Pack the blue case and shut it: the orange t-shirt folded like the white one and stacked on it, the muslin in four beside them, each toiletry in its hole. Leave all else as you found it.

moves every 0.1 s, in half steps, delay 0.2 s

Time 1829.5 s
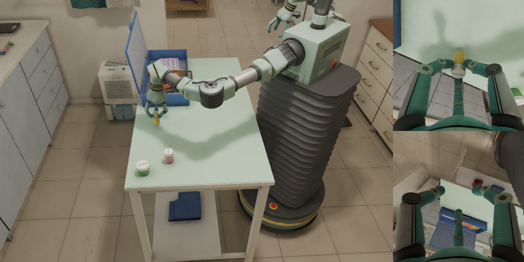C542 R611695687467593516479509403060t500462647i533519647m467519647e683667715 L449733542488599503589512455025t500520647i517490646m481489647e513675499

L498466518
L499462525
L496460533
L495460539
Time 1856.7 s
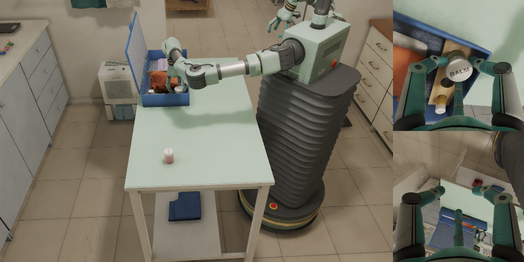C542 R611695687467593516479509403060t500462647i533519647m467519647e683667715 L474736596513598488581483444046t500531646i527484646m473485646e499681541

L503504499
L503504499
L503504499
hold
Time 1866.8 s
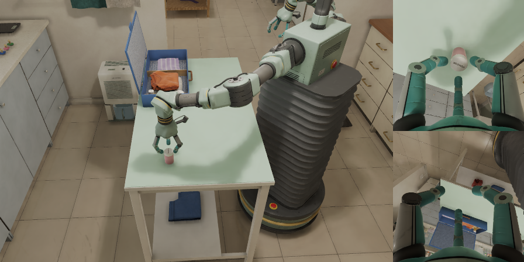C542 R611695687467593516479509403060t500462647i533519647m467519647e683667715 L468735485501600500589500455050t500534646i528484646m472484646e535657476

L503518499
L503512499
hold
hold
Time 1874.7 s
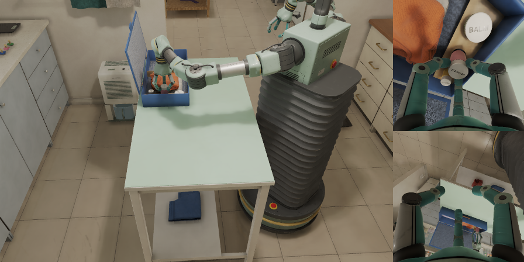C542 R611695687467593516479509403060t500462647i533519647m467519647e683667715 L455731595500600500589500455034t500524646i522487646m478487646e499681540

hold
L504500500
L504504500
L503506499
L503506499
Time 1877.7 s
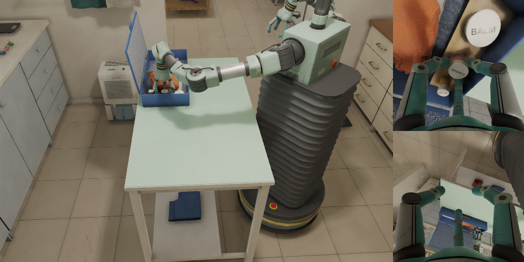C542 R611695687467593516479509403060t500462647i533519647m467519647e683667715 L455738595500600500589500455039t500527647i524486647m476486646e500684540

hold
hold
hold
L503480499
L503464499
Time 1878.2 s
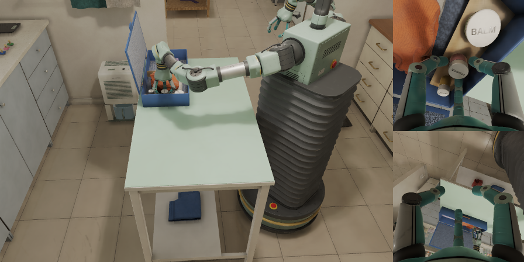C542 R611695687467593516479509403060t500462647i533519647m467519647e683667715 L455738595500600500589500455046t500531647i527484647m473485646e500684540

L503448499
L503444499
L503444499
L503442499
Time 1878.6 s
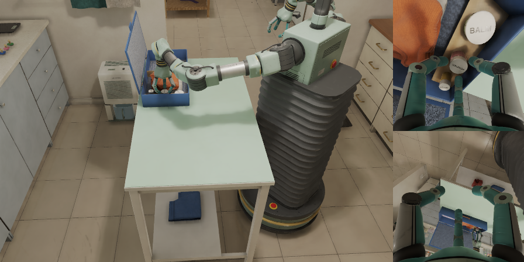C542 R611695687467593516479509403060t500462647i533519647m467519647e683667715 L455733595500600500589500455046t500531647i527484647m473485646e500682540

L503442499
L503446499
L503460499
hold
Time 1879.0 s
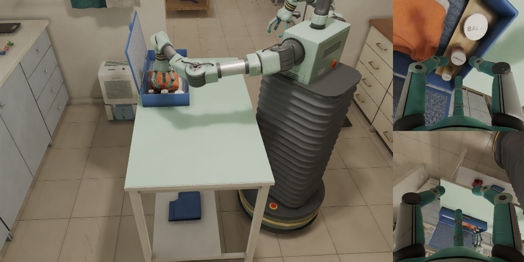C542 R611695687467593516479509403060t500462647i533519647m467519647e683667715 L455724595500600500589500455046t500531647i527484647m473485646e499678540

hold
hold
hold
hold
R503490499e497496501 L503488499e499492509
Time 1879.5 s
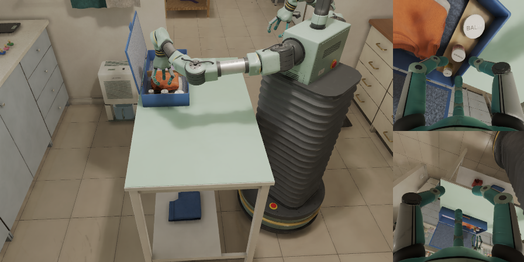C542 R611695687467593516479509403060t500462647i533519647m467519647e683667715 L455721595500600500589500455046t500531647i527484647m473485646e499675540

R503476499e497482501 L503476499e499478509
R503458499e497464501 L503458499e499460509
R503442499e497448501 L503442499e499446509
R504430498e497436501 L504428500e499436509
R503422499e497428501 L504420500e498430511
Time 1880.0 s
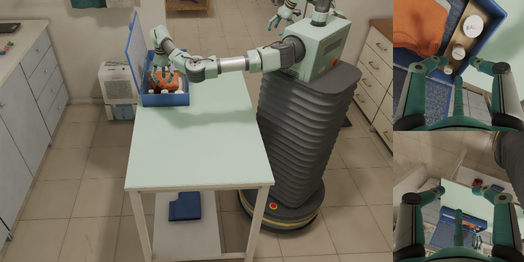C542 R611691687467593516479509403060t500462647i533519647m467519647e683664715 L455717595500600500589500455046t500531647i527484647m473485646e499672540

R503424499e497430501 L503422499e499432509
R501430498e497436501 L504428498e499434509
R501436498e497442501 L502436497e499438509
R501438498e497444501 L504438498e499440509
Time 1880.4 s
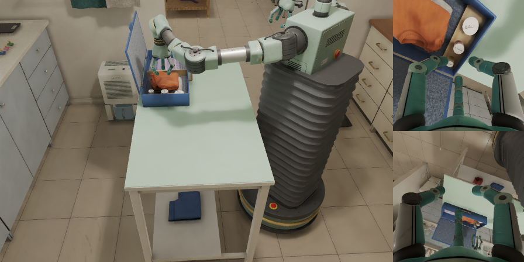C542 R611679687467593516479509403060t500462647i533519647m467519647e683652715 L455705595500600500589500455046t500531647i527484647m473485646e498661541

R503438499e497444501 L503438499e499440509
R503442499e497448501 L503442499e499442509
R504452498e498456499 L503450499e499448509
R504468498 L503466499e499464509
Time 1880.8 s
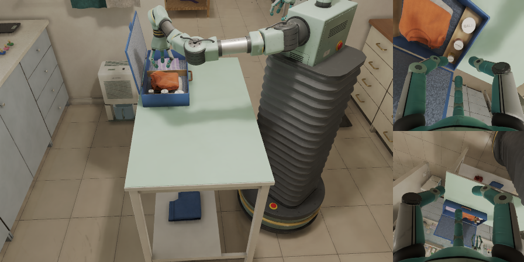C542 R611669687467593516479509403060t500462647i533519647m467519647e683642715 L455695595500600500589500455046t500531647i527484647m473485646e498651540

hold
R503494499
hold
hold
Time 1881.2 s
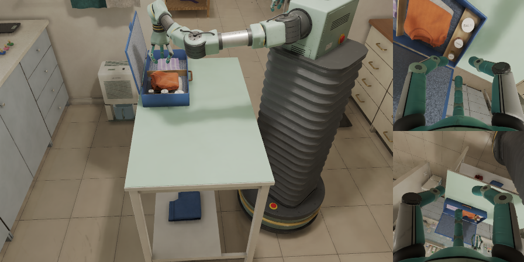C542 R611664687467593516479509403060t500462647i533519647m467519647e683636715 L455690595500600500589500455046t500531647i527484647m473485646e499644540

hold
L504494498
hold
B505496499
B514489498
B525480496
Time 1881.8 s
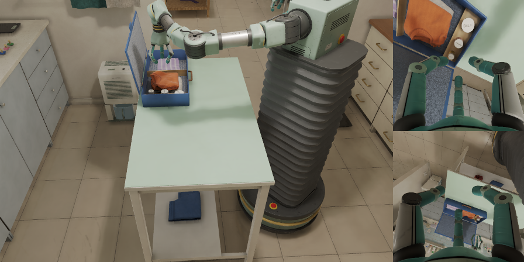C542 R611664687467593516479509403060t500462647i533519647m467519647e683636715 L455690595500600500589500455046t500531647i527484647m473485646e499644540

B535472494
B542466493
B545464493
B546463493
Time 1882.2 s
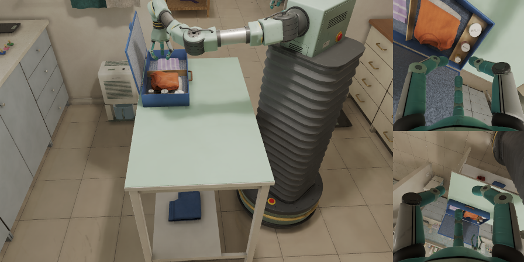C542 R611664698468593517478510403060t500462647i533519647m467519647e684637726 L454690607500600501589501454046t500531647i527484647m473485646e497644555

L503496488500500500500 B543465493
B537470494
B529477495
B519485496
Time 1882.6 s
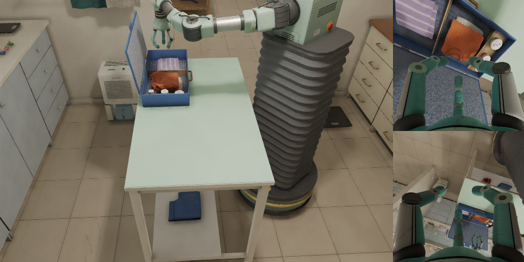C542 R612665726468593516476509403060t500462647i533519647m467519647e685636749 L453690638500600500588500452046t500531647i527484647m473485646e495644581

B508493498
hold
L502496489
hold
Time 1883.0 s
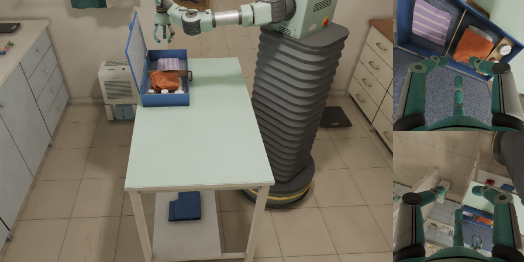C542 R613665737468593517474509404060t500462647i533519647m467519647e686635760 L453690651500600499587500451046t500531647i527484647m473485646e494644593

hold
hold
hold
hold
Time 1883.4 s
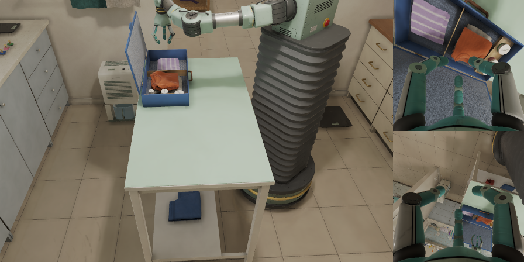C542 R613664734468593518474509404060t500462647i533519647m467519647e686636759 L453690648500600500587500451046t500531647i527484647m473485646e494644593

hold
hold
hold
hold
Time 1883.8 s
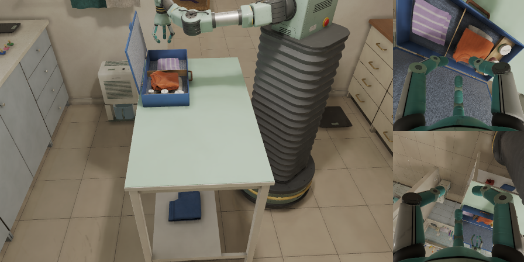C542 R612664736468593517475509404060t500462647i533519647m467519647e686636760 L453690650500600500587500451046t500531647i527484647m473485646e494644593

hold
L503484499503496502500t500504500i504498500m496498500
L502470497507490504500t500507500i506497500m494496500
L501456494510484506500
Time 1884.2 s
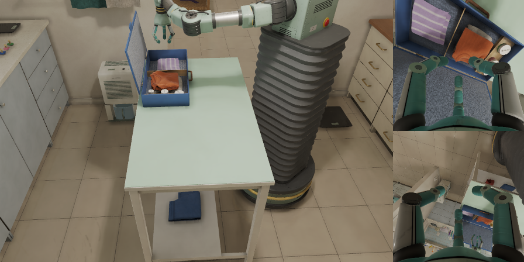C542 R612664735468593517475509404060t500462647i533519647m467519647e686636759 L453690649500600500587500451046t500531647i527484647m473485646e494644593

L499450490512480507500
L496446491515478507500
L491442492516476508500
L485440493516476508500
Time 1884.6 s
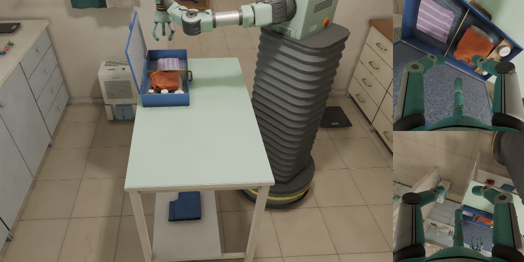C542 R612664735468593517475509404060t500462647i533519647m467519647e686636759 L452685649497600504590504457059t500538647i532481647m468481647e494642590

L479440492518474509500
L475440491520472510500
L471442489519470512500
L465442488519468512500
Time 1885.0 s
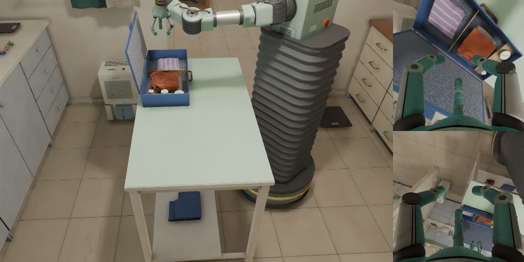C542 R612664735468593517475509404060t500462647i533519647m467519647e686636759 L450676648492599513595512471060t500538647i533481647m467481647e494638586

L458446488520466513500
L454452490521466511500
L451458491521468511500
L450462490521468511500
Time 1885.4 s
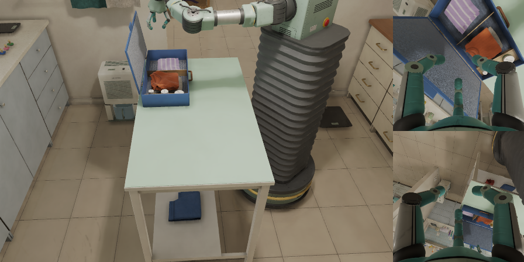C542 R612664735468593517475509404060t500462647i533519647m467519647e686636759 L443667647483596521597520490060t500538647i533481647m467481647e495636583

L448468489520468513500
L445474489519472512500
L444480488517476511500
L437484491513482510500
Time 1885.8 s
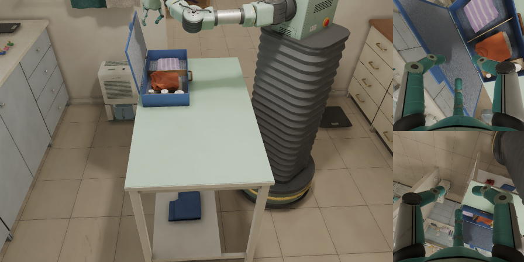C542 R612664735468593517475509404060t500462647i533519647m467519647e686636759 L434661646473592528596525510060t500538647i533481647m467481647e495635582

L432486493511488509500
L426488494506494509500
L424490493505496508500
L427492492505498508500
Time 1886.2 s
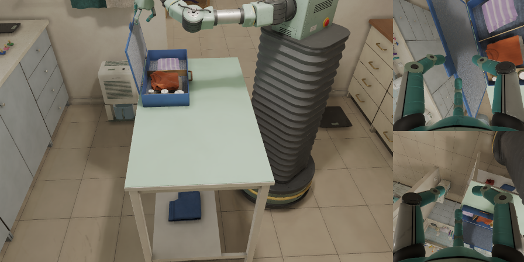C542 R612664735468593517475509404060t500462647i533519647m467519647e686636759 L424658644465588532593529524060t500538647i533481647m467481647e494635584

L436494493
L459496493502498504500
hold
hold
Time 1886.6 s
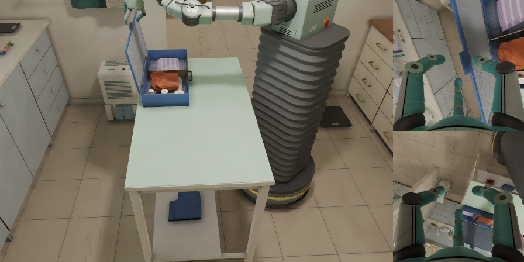C542 R612664735468593517475509404060t500462647i533519647m467519647e686636759 L411658643461586534592531526060t500538647i533481647m467481647e493632594

hold
hold
hold
hold
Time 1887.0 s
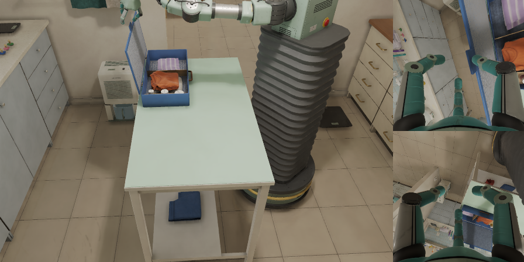C542 R612664735468593517475509404060t500462647i533519647m467519647e686636759 L408657643461585534591531527060t500538647i533481647m467481647e493630597

hold
hold
L507496500
hold
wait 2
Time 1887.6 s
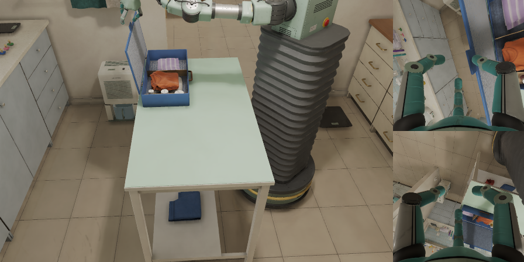C542 R612664735468593517475509404060t500462647i533519647m467519647e686636759 L408657643460585534591532527060t500538647i533481647m467481647e493630597

L504504500t500496500i496502500m503502500
L504512500501502498500t500497499i496502499m503502499
L506520501t500493498i492505498m508505498
L506526501500502496500t500499500i499501500m501501500
L507530500500502496500t500497500i496502500m504502500
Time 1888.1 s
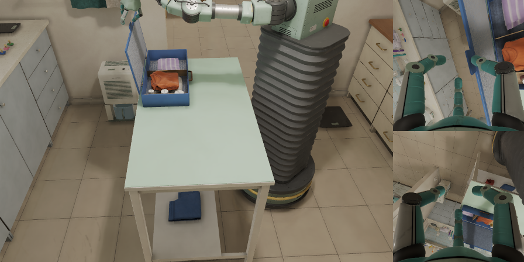C542 R612664735468593517475509404060t500462647i533519647m467519647e686636759 L408658643461585534591531527055t500535646i530483646m469482646e493631597

L507534500501504494500t500501501i502499501m499499501
L510534499501504494500t500498500i497502500m503502500
L510530499501504494500t500501501i502499501m498499501
L512526500501502494500
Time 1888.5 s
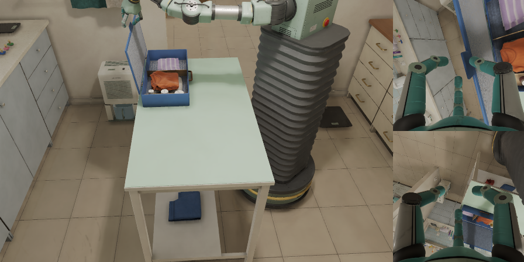C542 R612664735468593517475509404060t500462647i533519647m467519647e686636759 L408664643463586535592529525047t500532646i527485646m473484646e493633597

L512520500500502496500
L510512499i501499500
hold
hold
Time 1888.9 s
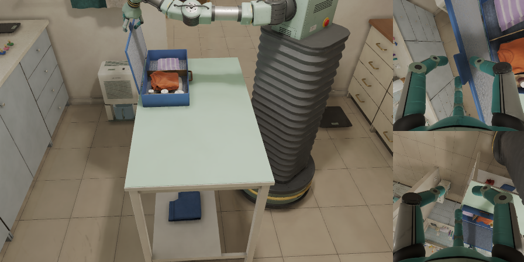C542 R612664735468593517475509404060t500462647i533519647m467519647e686636759 L409669643467587536594525524050t500533647i528484647m472484647e493635598

hold
Lt500495500i496502500m504502500
Lt500494500i495503500m505503500
Lt500494500m505503500
Lt500494500i495503500m505503500
